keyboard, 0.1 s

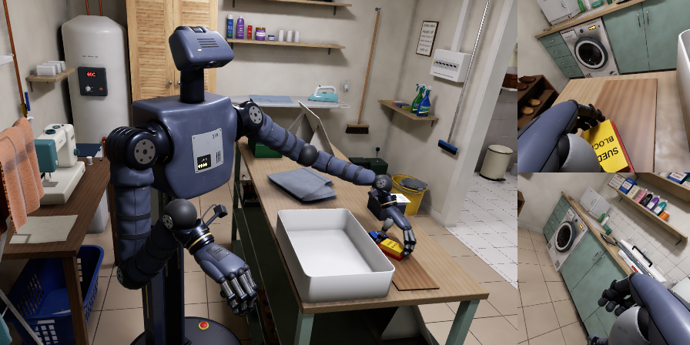R -2 565 618, 27 94 -20, 75 -34 -57, 40, tips 15 19 124, 21 74 125, 4 74 125, -12 75 122, -27 77 109. L 524 730 1118, -16 96 -23, -71 5 70, 90, tips 15 6 125, 21 -99 125, 4 -99 126, -13 -99 122, -28 -98 106. Base. Camera 769, 3 40 92, 100 -7 0

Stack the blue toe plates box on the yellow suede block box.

L> x1 thumb 0 -1 0
